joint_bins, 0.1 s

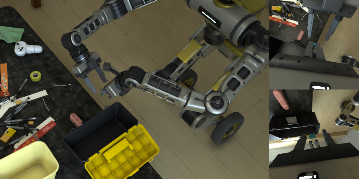R joints 62 26 -48 60 94 -94 101, 535 -124 189, -17 62 -77, -97 -26 0, 55. L joints 71 13 -70 75 77 -64 -19, 534 -79 205, 17 -56 -81, -97 -26 -3, 12. Torso joints 105. Camera 1110 669 1435, -43 -44 -79, -78 62 8

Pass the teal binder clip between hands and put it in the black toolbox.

136 131 124 127 121 121 128 128 138 124 121 118 124 113 122 1 128
